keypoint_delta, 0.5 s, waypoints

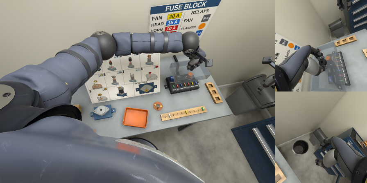R 624 550 309, 0 100 0, 83 1 56, 38, tips 15 20 124, 24 73 125, 6 73 125, -10 40 66, -21 39 60. L 282 524 412, -1 100 0, -85 -1 -53, 21, tips 15 -29 124, 24 -65 125, 6 -64 125, -10 -42 56, -22 -42 51. Base. Head 23 63. Camera 709, 0 89 45, 100 0 0

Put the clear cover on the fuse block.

R499500500504500502497499497t501500500i500500500m500499500r500500500l500500500 L501556504516501509491500493t502477492i498512496m500512495r500500500l501500500 B500500500 E500500
